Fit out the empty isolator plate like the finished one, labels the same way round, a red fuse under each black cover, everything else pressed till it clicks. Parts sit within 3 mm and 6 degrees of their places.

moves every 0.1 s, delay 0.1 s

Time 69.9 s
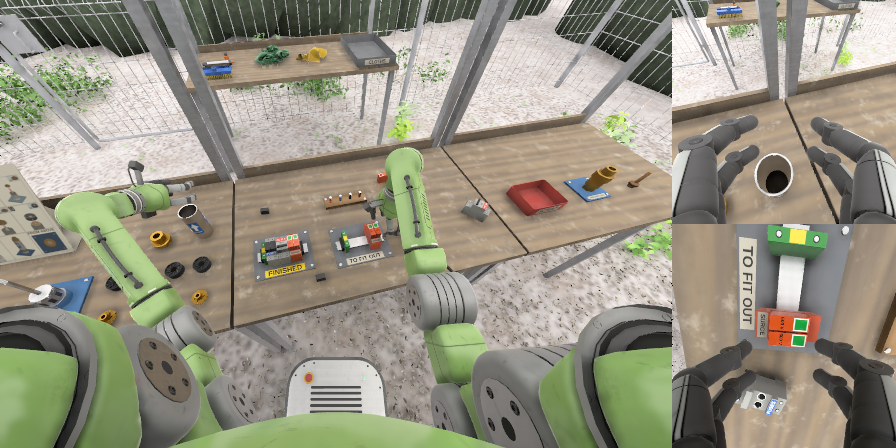C554 R537651365498600503460497592070t518457647i518543647m482543647r482458647e542603287 L380622378507557581600501490054t518535647i518465646m482465646r482535647e424614273 E500554

R511498499499464500500
R511500499499463500500
R511500499500463499500
R511499498500464499500
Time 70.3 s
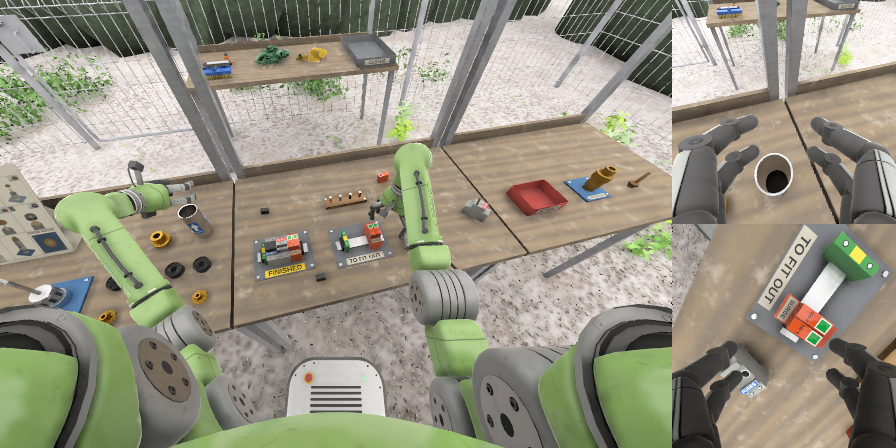C554 R541650365498600500416498555096t518444647i518556647m482556647r482444647e544604289 L380622378507557581600501490054t518535647i518465646m482465646r482535647e424614273 E500554

R510500498500464499500
R511499498500463500500e503509505 Le500499501
R511500499500463500500
R511500499500463499500e503503504
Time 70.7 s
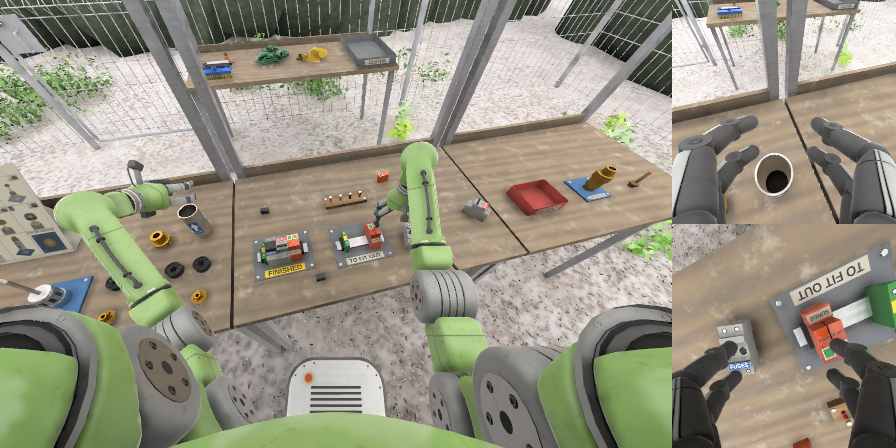C554 R545649365498600499401498511096t518444647i518556647m482556647r482444647e545605290 L380622378507557582600501490054t518535647i518465646m482465646r482535647e425613273 E500554

R510499499500464499500e503499501
R511499498501464500500e503499499
R511500498501464500500
R511499498501463500500
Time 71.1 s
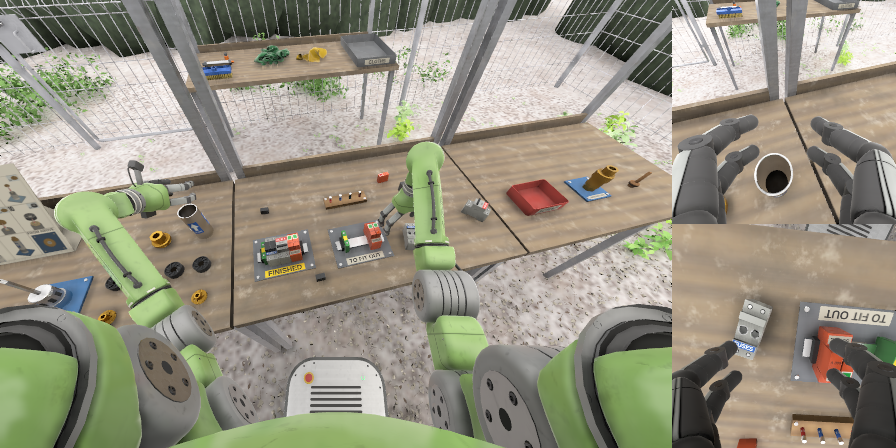C554 R549650364499600499408499460096t518444647i518556647m482556647r482444647e547607290 L380622378507557581600501490054t518535647i518465646m482465646r482535647e425613273 E500554

R510499499500463499500e503502503
R511500499500463499500e503498502
R511500499500463499500e503498500 Le499503501
R511500498500463500500e503500499
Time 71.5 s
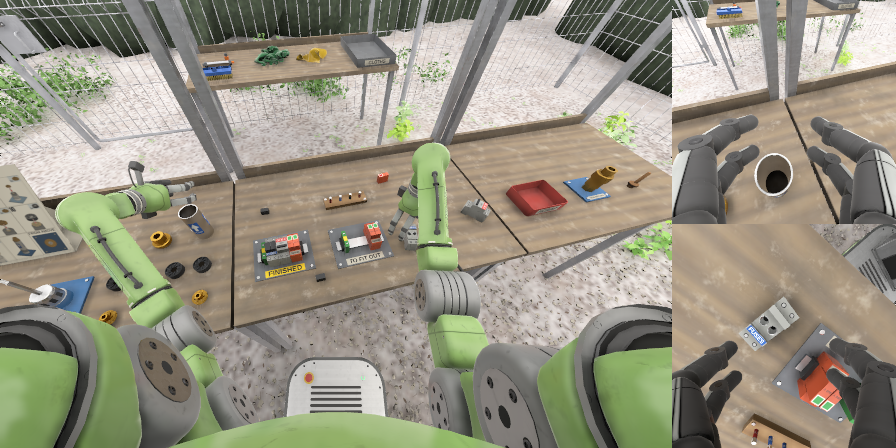C554 R554650364500600499441499419096t518444647i518556647m482556647r482444647e548608291 L380623378507557582600501490054t518535647i518465646m482465646r482535647e425613273 E500554

R510500498500465500500e503502499
R509502498501467500500
R508510498501475500500
R505518499500486500500
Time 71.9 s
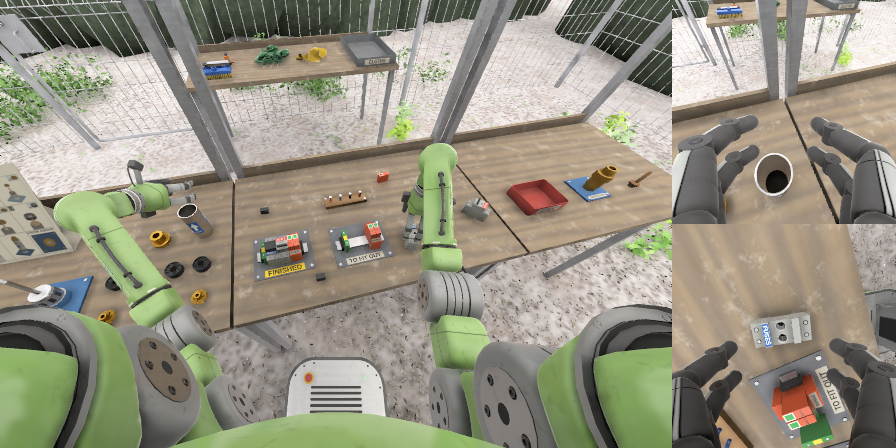C554 R557650364500600500486500401096t518444647i518556647m482556647r482444647e549608290 L380622378507557582600501490054t518535647i518465646m482465646r482535647e424613273 E500554

R502518499
R500509499
hold
hold
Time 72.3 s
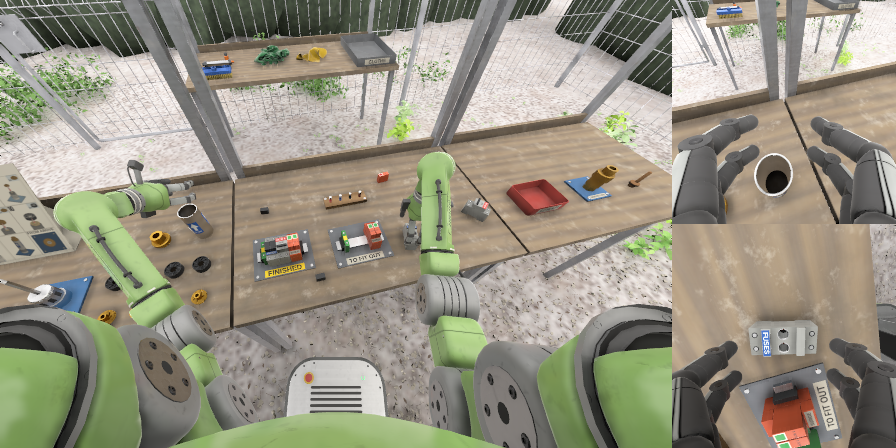C554 R558656364501600499494499400096t518444647i518556647m482556647r482444647e549612290 L380622378507557582600501490054t518535647i518465646m482465646r482535647e424613273 E500554

hold
hold
R500508499t500502500i500499500m500499500r500502500
R500516500t500506500i500494500m500494500r500506500
R500520499501500501500t500502500i500499500m500499500r500501500
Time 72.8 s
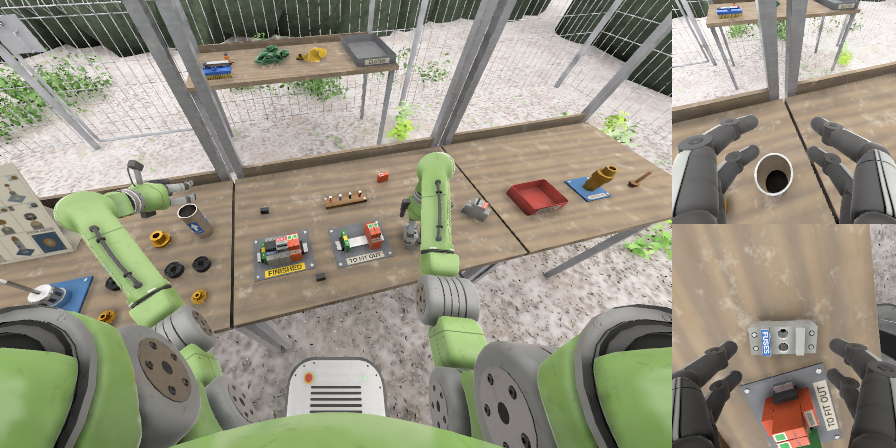C554 R558657364501600500494500400096t518444647i518556647m482556647r482444647e549613290 L380622378507557582600501490054t518535647i518465646m482465646r482535647e424613274 E500554

R500518499t500505500i500493500m500493500r500507500
R500512499t500498500i500502500m500502500r500499500
R500504499
hold
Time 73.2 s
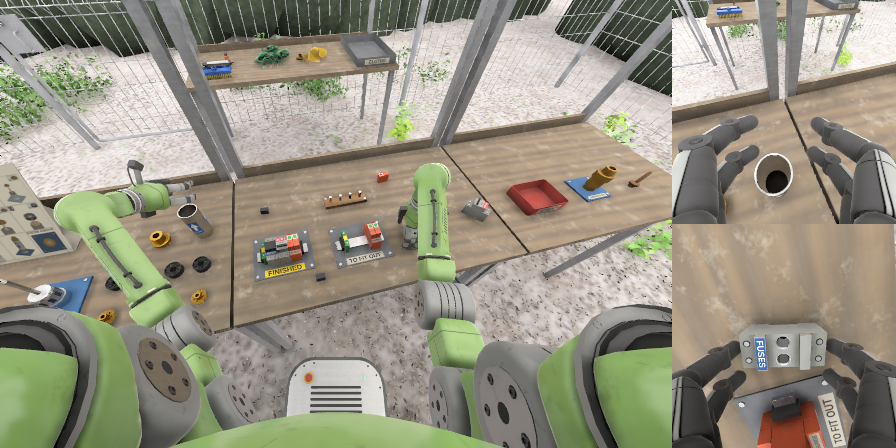C554 R558664364500600500494500400088t518448647i518552647m482552647r482448647e549617289 L380622378507557582600501490054t518535647i518465646m482465646r482535647e424613273 E500554

Rt500502500i500498500m500497500r500503500
Rt500509500i500491500m500490500r500509500
Rt500513500i500489500m500489500r500511500
Ri500489500m500489500r500511500
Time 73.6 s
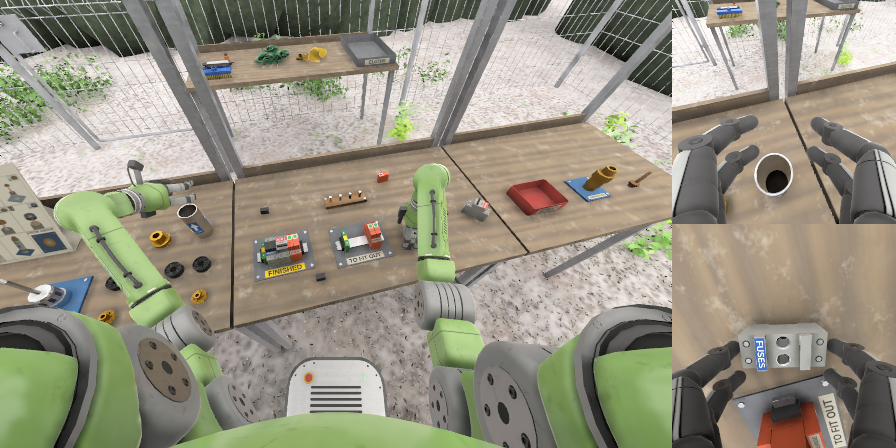C554 R558664364500600500494500400082t518451647i518549647m482548647r482452647e549617288 L380622378507557582600501490054t518535647i518465646m482465646r482535647e424613273 E500554

Rt500495500i500501500m500488500r500512500
Rt500496500m500493500r500507500
Rt500517499i500471497m500475495r500525495
Rt500543490i500442480m500450478r500550478
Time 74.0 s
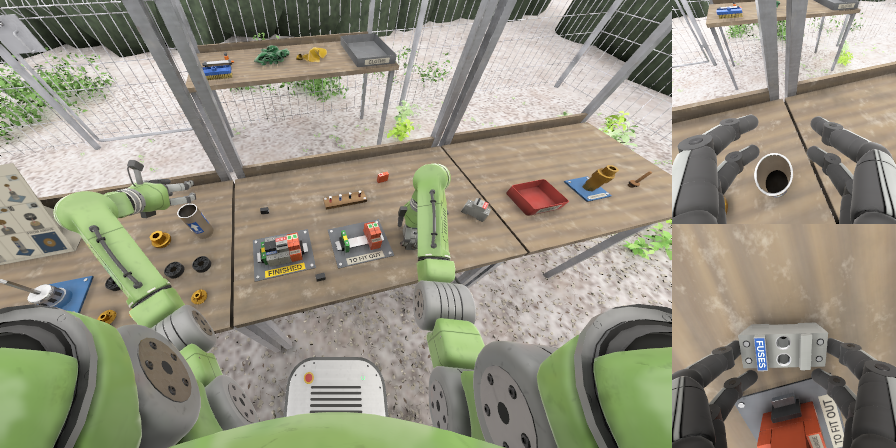C554 R558664364500600500494500400083t518450647i518549647m482537647r482463647e549617289 L380622378507557582600501490054t518535647i518465646m482465646r482535647e424613273 E500554

Rt500556479i500428462m500440461r500560461
Rm500458471r500542470
R501498499t500558476i500427458m500470480r500530480
R501488499i500427457
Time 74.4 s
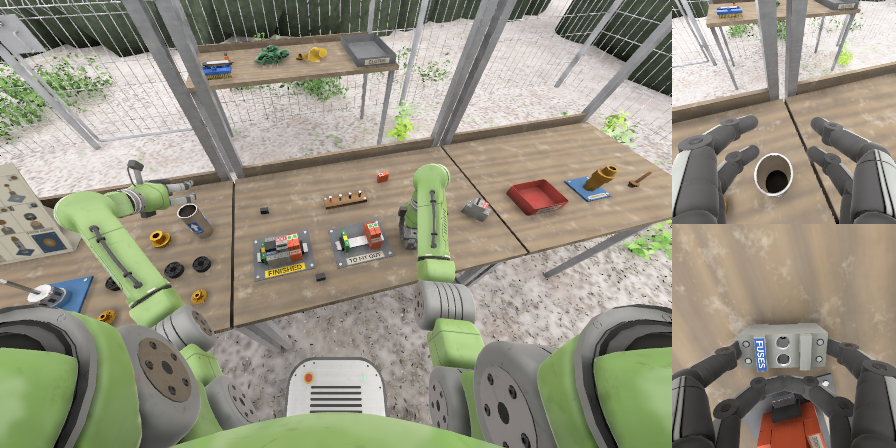C554 R558664364500600500494500400076t518454647i518546647m482505636r482495636e549617288 L380622378507557582600501490054t518535647i518465646m482465646r482535647e424613273 E500554

R501478499
R500472499m500469478r500531477
R500474498
R500483499
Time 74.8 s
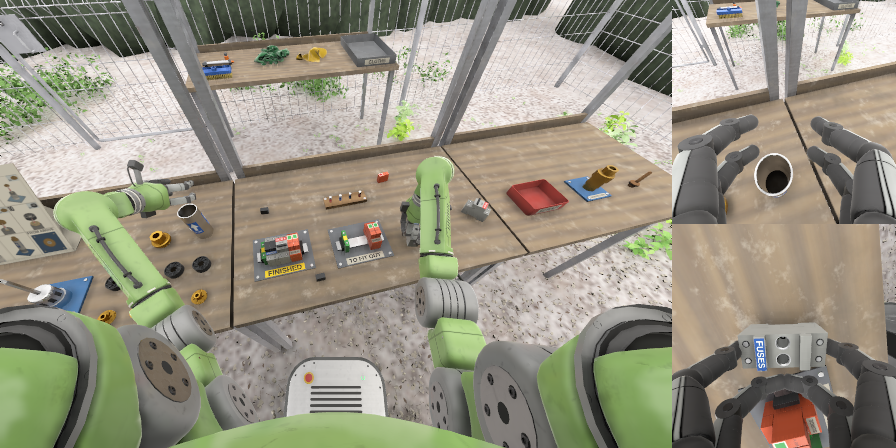C554 R558657364500600501493501400076t518453647i518546647m482505638r482496638e549614289 L380622378507557582600501490054t518535647i518465646m482465646r482535647e424613273 E500554

R501493499
hold
hold
R500489499
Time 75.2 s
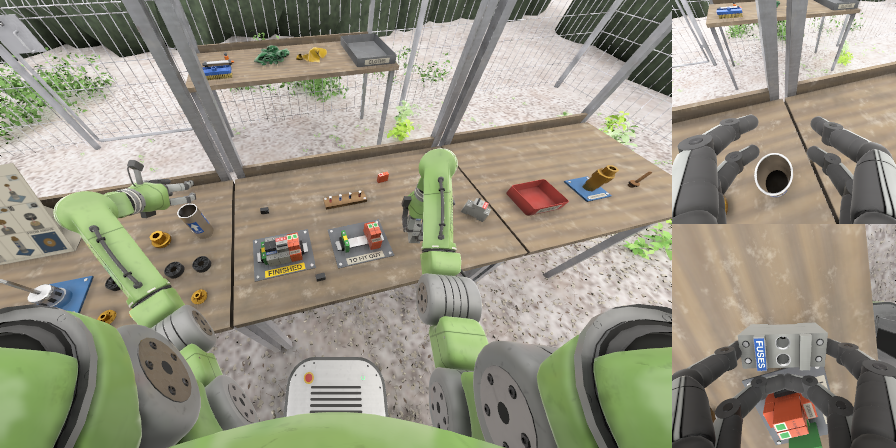C554 R558653364500600500493500400076t518453647i518546647m482505638r482495638e549611290 L380622378507557582600501490054t518535647i518465646m482465646r482535647e424613273 E500554

R498479499500503500500
R494472499500513500500
R489475497500522500500
R484483497500530499500e494478497 Le500501501
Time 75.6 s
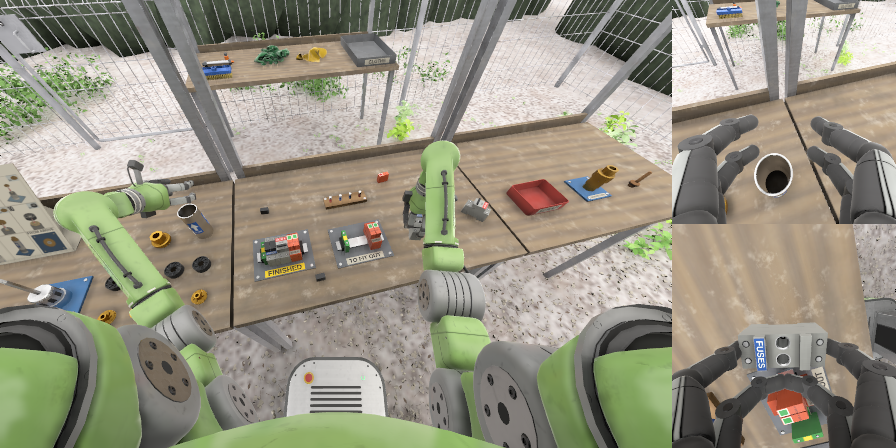C554 R557646364500600500486500401076t518453647i518546647m482505638r482495638e549606290 L380622378507557582600501490054t518535647i518465646m482465646r482535647e424613273 E500554

R482493497500535500500
R482498498500536500500
R482501497500536500500
R482499498500537500500e493498499
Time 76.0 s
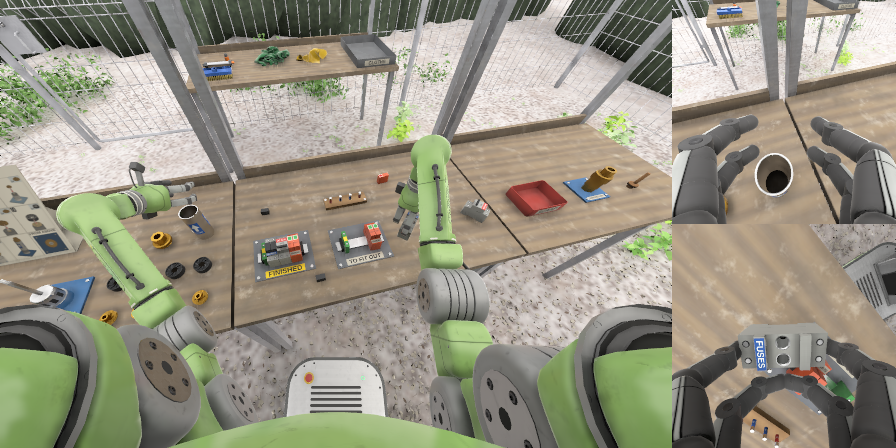C554 R550644363501600500443501418076t518453647i518546647m482505638r482495638e546601288 L380623378507557582600501490054t518535647i518465646m482465646r482535647e424615274 E500554

R482499497500537501500e494501501
R482499498500537501500e494501501
R482499498500537500500e494499502
R482500497500537500500e493500502
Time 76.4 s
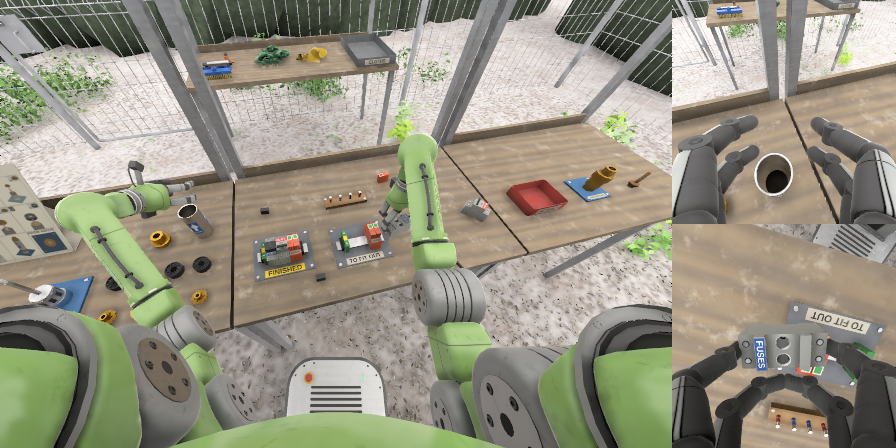C554 R542643363500600500409500458076t518453647i518546647m482505638r482495638e544599288 L380622378507557581600501490054t518535647i518465646m482465646r482535647e424615274 E500554

R482499497500536500500e494499502
R482499497500536501500e494498502
R482499497500537501500e494497502
R483500497500537500500e494499502
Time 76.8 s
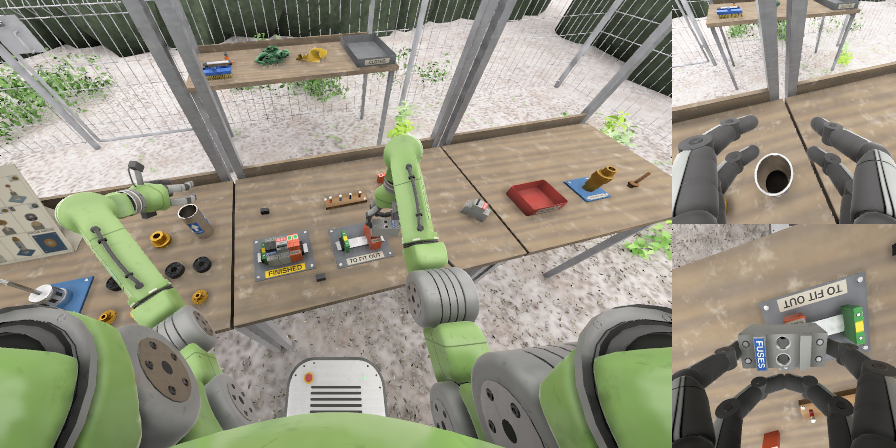C554 R534643362501600500400501509076t518453647i518546647m482505638r482495638e541599288 L380623378507557582600501490054t518535647i518465646m482465646r482535647e424615274 E500554

R482500497500537500500e494498502 Le500501501
R482499498500537501500e494499503
R482498498500537501500e494497502
R483499497500537501500e494499503
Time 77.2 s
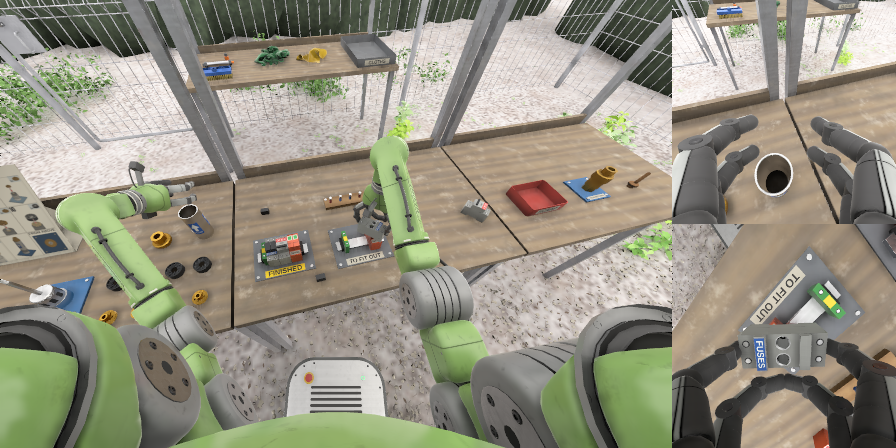C554 R526643362500600499419501559076t518453647i518546647m482505638r482495638e538599288 L380623378507557582600501490054t518535647i518465646m482465646r482535647e424615274 E500554

R483500497500536501500e494500502
R484506497500534500500
R486513498500529500500
R491525498500520500500
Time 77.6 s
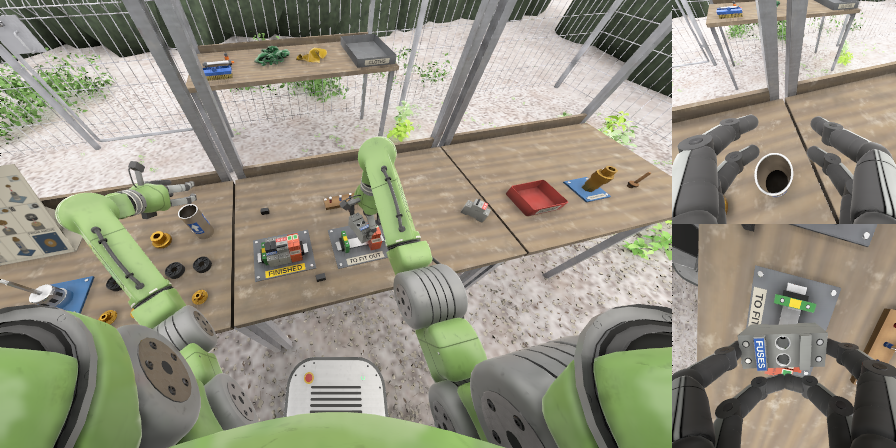C554 R519644361500600499458501591076t518453647i518546647m482505638r482495638e536599288 L380623378507557582600501490054t518535647i518465646m482465646r482535647e424615274 E500554

R496534498500510501500
R500534498
R502526499501501501500
R501514499
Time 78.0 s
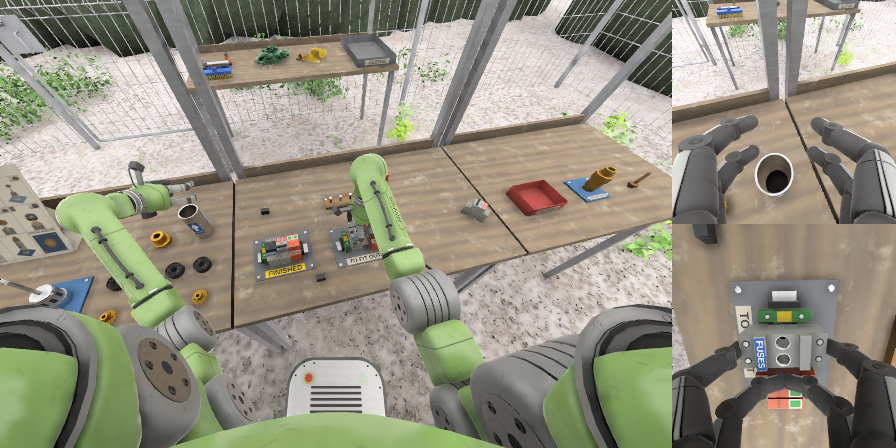C554 R516657361499600499476501597076t518453647i518546647m482505638r482495638e535604287 L380623378507557581600501490054t518535647i518465646m482465646r482535647e424615274 E500554

R501505499
hold
hold
hold
